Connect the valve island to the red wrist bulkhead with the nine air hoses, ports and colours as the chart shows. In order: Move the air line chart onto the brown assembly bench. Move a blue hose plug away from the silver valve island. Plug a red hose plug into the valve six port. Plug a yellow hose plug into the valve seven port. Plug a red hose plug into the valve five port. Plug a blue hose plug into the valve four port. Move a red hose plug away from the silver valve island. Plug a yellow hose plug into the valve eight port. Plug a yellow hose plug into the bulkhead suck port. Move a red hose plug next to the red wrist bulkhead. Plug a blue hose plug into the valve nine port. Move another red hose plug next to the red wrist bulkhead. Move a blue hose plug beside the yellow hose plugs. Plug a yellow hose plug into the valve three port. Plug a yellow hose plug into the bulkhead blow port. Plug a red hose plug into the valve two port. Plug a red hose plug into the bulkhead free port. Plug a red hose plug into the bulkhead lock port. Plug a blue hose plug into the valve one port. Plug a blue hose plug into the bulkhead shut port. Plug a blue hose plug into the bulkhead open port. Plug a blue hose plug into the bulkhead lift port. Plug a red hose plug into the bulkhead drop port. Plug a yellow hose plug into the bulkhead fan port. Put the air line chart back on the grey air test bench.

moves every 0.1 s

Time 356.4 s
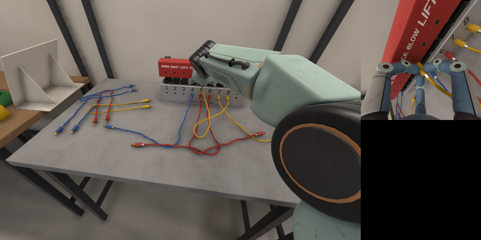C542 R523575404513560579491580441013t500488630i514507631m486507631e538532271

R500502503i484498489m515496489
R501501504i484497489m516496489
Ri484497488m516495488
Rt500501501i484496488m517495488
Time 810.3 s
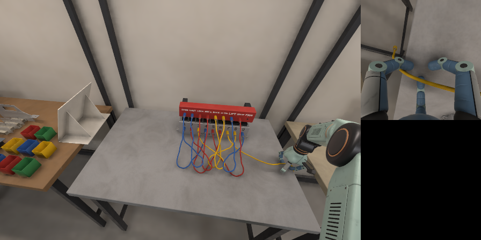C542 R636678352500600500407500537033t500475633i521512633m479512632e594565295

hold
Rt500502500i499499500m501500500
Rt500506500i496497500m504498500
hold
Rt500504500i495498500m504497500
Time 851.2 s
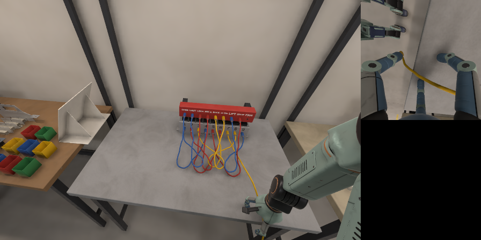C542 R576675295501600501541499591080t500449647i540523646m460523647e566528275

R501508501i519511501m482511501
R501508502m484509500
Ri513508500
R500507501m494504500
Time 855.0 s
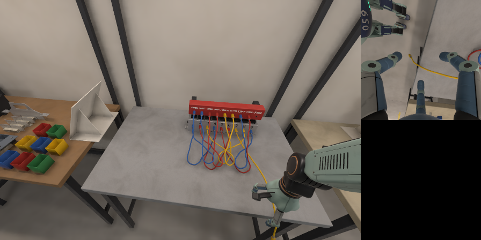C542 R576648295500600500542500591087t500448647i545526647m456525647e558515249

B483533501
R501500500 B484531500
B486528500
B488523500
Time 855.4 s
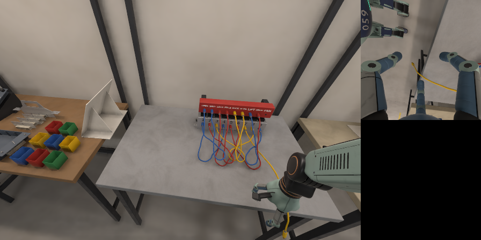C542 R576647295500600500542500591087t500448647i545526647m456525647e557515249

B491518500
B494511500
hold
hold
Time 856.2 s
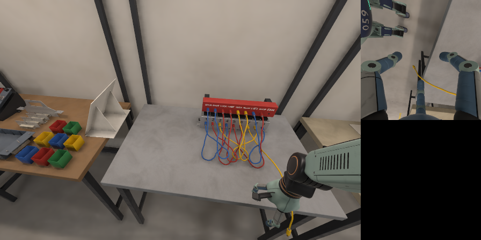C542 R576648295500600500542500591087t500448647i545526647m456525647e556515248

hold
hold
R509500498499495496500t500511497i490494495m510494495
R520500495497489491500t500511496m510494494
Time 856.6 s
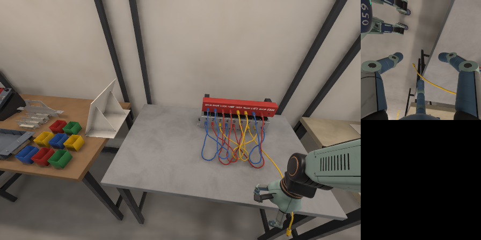C542 R579648294504600499537500593076t500453646i540523645m461523645e556515248

R534499495497483487500t500512494i489494493m511494492
R546498498497480483500t500510491i488493489m512493489
R552499502499480482500t500512490i489494491m511494492
R555501506502481484500t500510492i491495494m509495495
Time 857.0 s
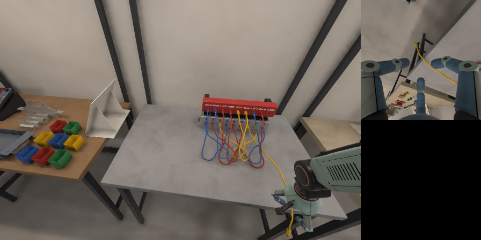C542 R600647294528596501508497600045t500468635i526515634m475515634e558516250

R556506506506487489500i498499498m502499498
R556512503511495495500t500503498i497498499m503498499
R556516496517504500500t500503500
R554516490521511504500t500498503i492495497m508496497
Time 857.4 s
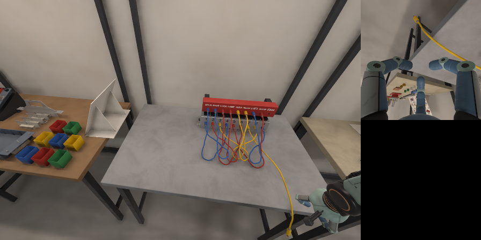C542 R624654294532593520506477597036t500473633i522513632m478512632e569519255

R552510483522513504500t500500501i499499500m501500500
R549505479521509502500t500502500
R532502479516497502500t500503498
R510503480509484503500
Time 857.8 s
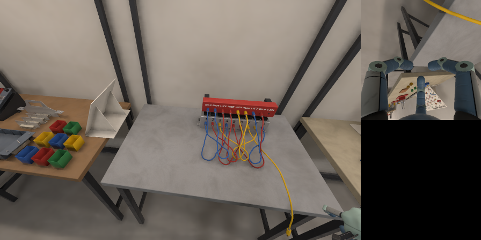C542 R640656287527586542510454588033t500475633i521512632m479512632e586524251

R489505480503478504500
R476508477500475506500
R469511473497475509500
R468516471495476511500
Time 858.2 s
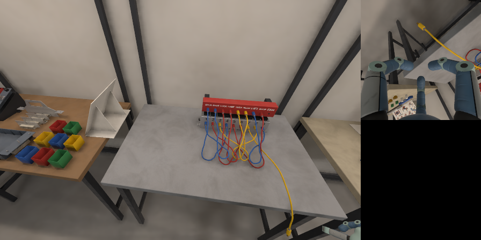C542 R629660276501588547482454587034t500475632i522512632m479513632e593525245

R473527480496482511500
R479538492498489510500
R487546506500494506500
R494547515501497502500
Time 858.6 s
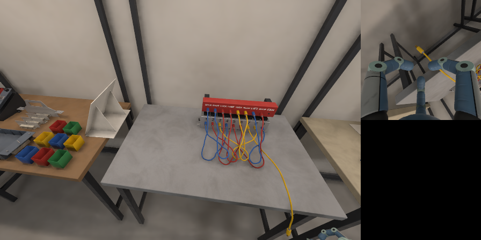C542 R620678275483588545474453584034t500475632i522512632m479513632e607536247

R496546517500500499500
R497540514499502497500
R498530509498502497500
R499521505498502498500
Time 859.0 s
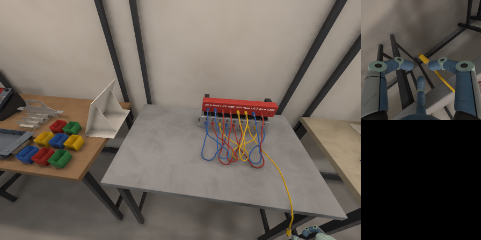C542 R619693280486589543474455585034t500475632i522512632m479513632e617551256

R499510502
hold
R500500500
hold
hold
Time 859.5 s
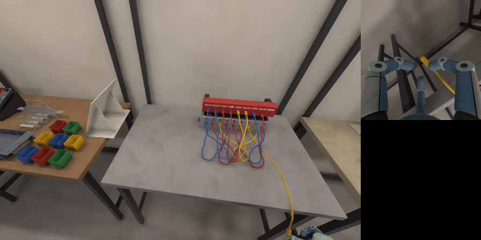C542 R619695280487589543475455586034t500475632i522512632m479513632e618553258

R498505506499504499500
R496510511497508499500
R495512513497508499500
R496511512498507499500
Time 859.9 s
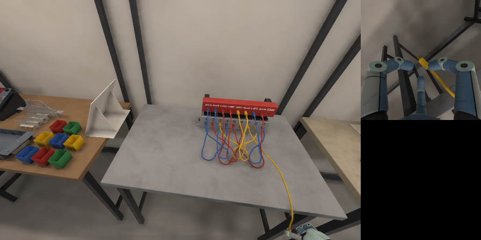C542 R618699284492591541482458589034t500475632i522512632m479513632e617555263

R497510508
R498509505500502500500
R499507503
R500504502
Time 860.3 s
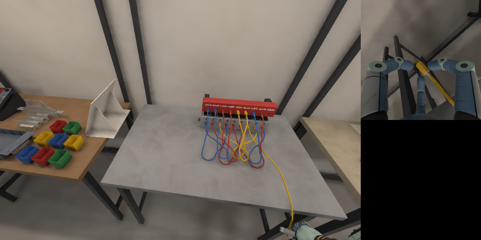C542 R617702287493591541486459590034t500475632i522512632m479513632e617559267

R500502501
hold
hold
hold
R500501501t500505500i496498500m508495500
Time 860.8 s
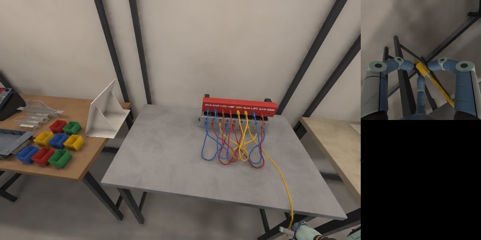C542 R617703287493591541486459590034t500475632i522512632m479513632e617560268

R501502502
Rt500505500i496498500m504497500
Rt500503500i496498500m503498500
Rt500503500i496498500
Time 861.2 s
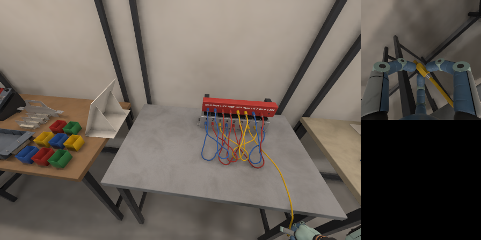C542 R617704288493591541486459590021t500481632i517510632m485508633e617560268

Rt500503500i496498500
Rt500499500i499500500
Rt500502498i496498497m505497496
Rt500505496i491495493m511494493
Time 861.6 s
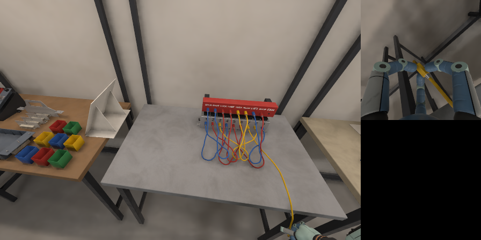C542 R617704288494591541486459590017t500483631i515508632m487507632e617560268

Rt500509494i487493490m514492489
Ri487493491
Rt500505498i488495492m513495491
Rt500503500i488496493m512496492
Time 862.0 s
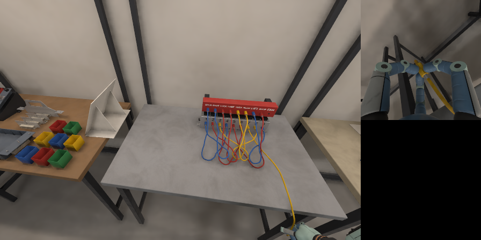C542 R617704288494591541486459590012t500487628i514506631m487505631e617560268

Rt500502500i489497493
Rt500501500i490497494m511497493
Rt500500501i491498495m510498494
hold
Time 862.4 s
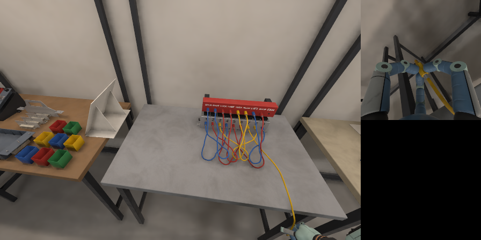C542 R617704288494591541486459590012t500487629i514506631m487505632e617560268

Rt500499501i492499495m509499494
Rt500499501i492499496
Rt500499501i493500496m508499495
R500498499500499500500t500501500i491499495m510498493
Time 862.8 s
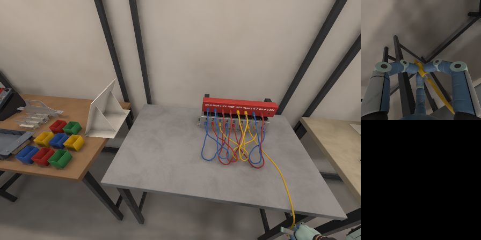C542 R617704288493591541485459590013t500486630i514507631m487505631e617560268

R502492495500496500500t500505498i486496491m515495489
R505484489501492500500t500506496i484495489m516495487
R507471485501485498500t500506497
R508460485499478495500t500505497
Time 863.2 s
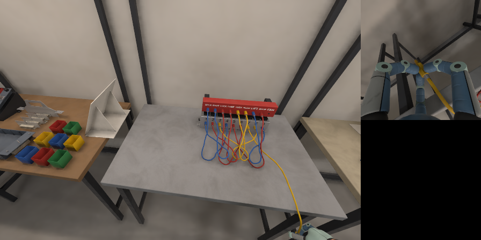C542 R619694283489591540469459586012t500487629i514507631m488506631e616553262

R508456492496476491500t500504499
R509455502495477487500t500503499m517494487
R510455510494479484500
R512456515494480482500m517495487
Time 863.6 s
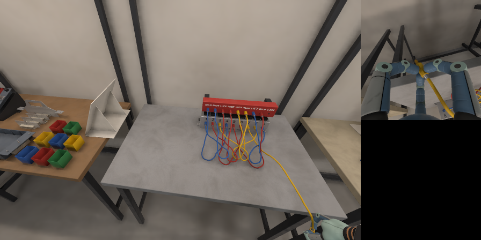C542 R624674284497596529435476572012t500487629i514507631m488506631e600535257

R513466524496481483500t500502500i485496490
R515475532499481484500
R520481536501483486500
R526482536503483487500
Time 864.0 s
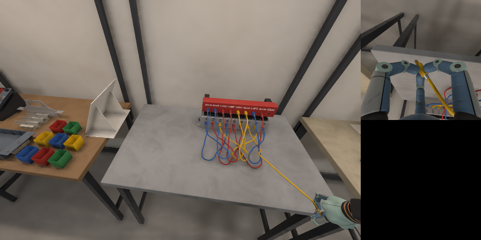C542 R633663298512595529414495551012t500487629i514507631m488506631e588528259

R528481534504484487500
R528479534504485487500i484496490
R527477534504485487500
R526475534504485486500
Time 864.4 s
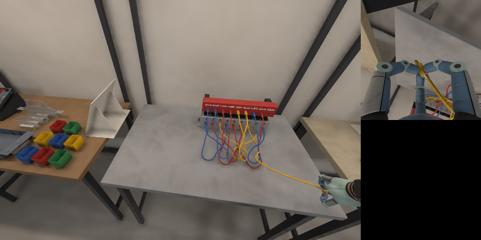C542 R645654313522590538405511529012t500487629i514507631m488506631e587528261

R525474534504486486500t500501500i484496489m517495486
R524472534503486486500t500501501
R522471534503486487500
R519471536503485487500
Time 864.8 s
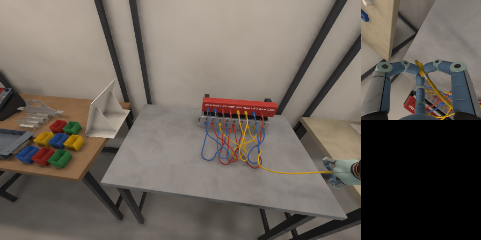C542 R655643326530584546405528512012t500487629i514507631m488506631e587529262

R513474538504483488500i484497489
R508477541505482491500t500500501m517496486
R503481544507480493500
R497485546508478494500
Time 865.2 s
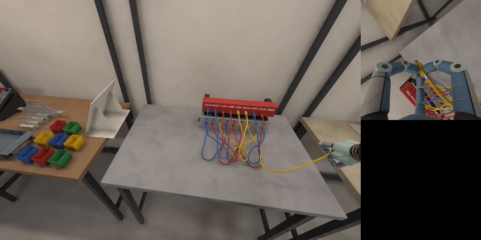C542 R659632347525575561411543485012t500487629i514507631m488506631e588531265

R493487547509478495500
R491489546509478495500m518495486
R490491546510479493500
R489492546512481491500
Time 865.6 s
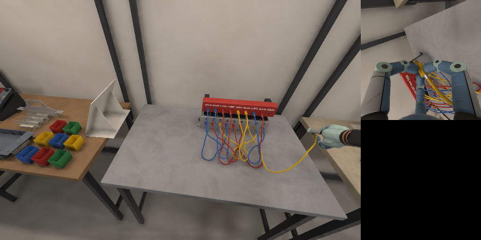C542 R654627368510564576425555464012t500487630i514507631m488506631e593538272

R488494546514483491500i483497489
R486497546515486492500
R481504542513488494500m518496486
R475511539510489496500
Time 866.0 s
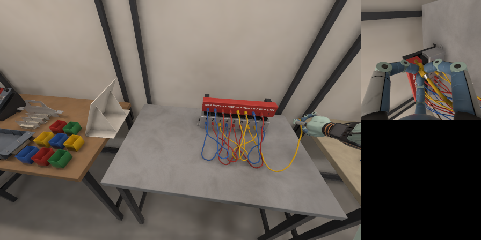C542 R648626385501550586439569461012t500487630i514507631m488506631e596547280

R468516533506490498500t500500501i484497489
R464519526503491501500
R465518520501493502500m518496485
R467516517500494502500
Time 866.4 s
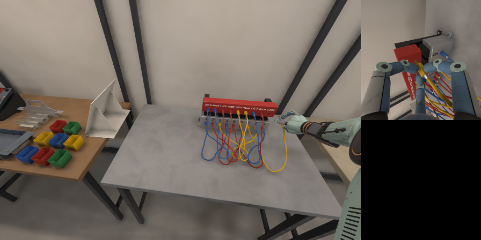C542 R632634399488546588445571456013t500486630i514507631m488506631e595555288

R474511512500495501500
R483507507499497501500m518496486
R491503503
Ri484498490
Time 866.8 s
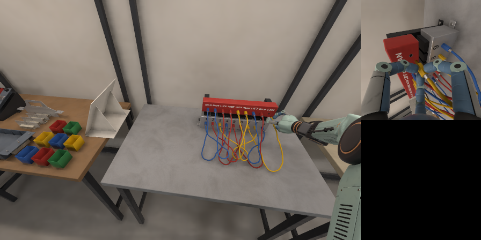C542 R625636402484546587446570453013t500486631i514507631m488506631e593557291

hold
hold
R501499504
R501499508
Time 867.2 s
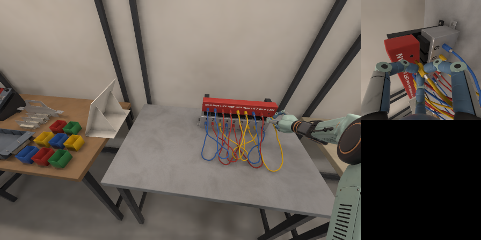C542 R626636403484546587446570453013t500486631i514507631m488506631e593558291

R502499510
R502499510
R499500508
R497501507
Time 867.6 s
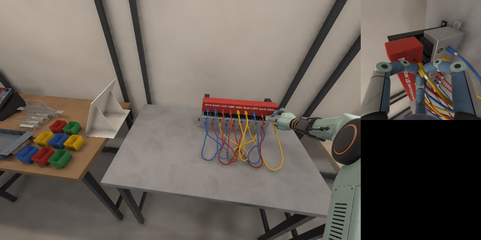C542 R626636407484546587446570453013t500486631i514507631m488506631e593560293

R497501505
R497501503
R498501502
R499501502m518497486
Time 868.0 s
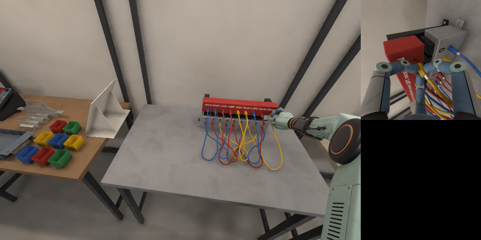C542 R625636409484546587446570453013t500486631i514507631m488506631e592561294

R500500503t500500501i484499491
R501500504
Ri484498490
Rt500501500
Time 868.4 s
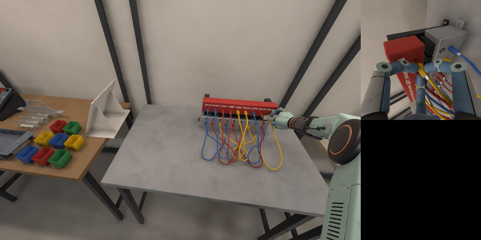C542 R625636409484546587446570453014t500486631i514508631m488507631e592562294

Ri483497490
Rt500502499m518495486
Rm518494485
hold
Rt500504498i479494486m522492481
R500500504t500508495i475492481m525490476
R500500505501500500500t500509495i475491480m525489475
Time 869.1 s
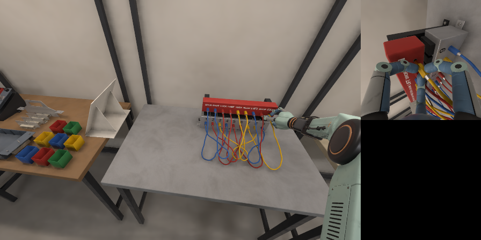C542 R625636409484546587446570453014t500486631i514508630m488507631e592562294

R501499505506503499500
R503498504510507498500i476492482
R503499506508506499500t500507496m524489477
R502500508t500506497m524490477
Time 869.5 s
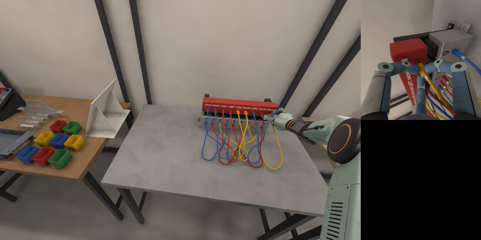C542 R626636410490538592445575463012t500489629i514509631m488508631e592562295

R501500507t500504498i476492482
R501499507i476492482
Rt500503499
hold
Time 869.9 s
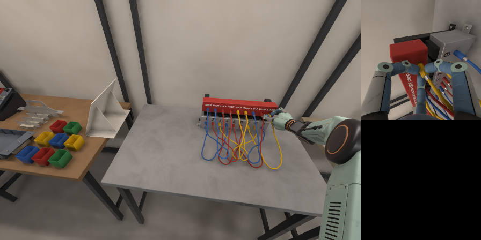C542 R626636411491537592444575464012t500489629i514509631m488508631e592562295

hold
Rm524491478
Rt500502499i481494487m519492484
R500500503t500501500i493498497m507497496
R500499502t500499500i501500500m499500500
Rt500497500i502502500m498502500
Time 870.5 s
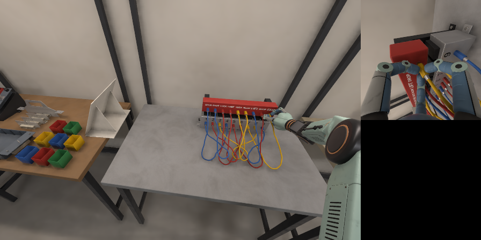C542 R626636411491537592444575464012t500489629i514509631m488507631e592562295

Rt500494500i504503500m496503500
R500500502t500492502i505504501m494504501
Rt500492503i506503502m494503502
R500500501i504502502
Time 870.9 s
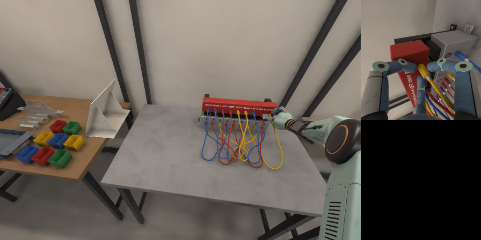C542 R626636411491537592444575465026t500481630i520512632m482511631e592562295

Rt500496502i500499501m496502501
hold
Rt500496502m498502501
Rt500496503m499501501
Rt500495503
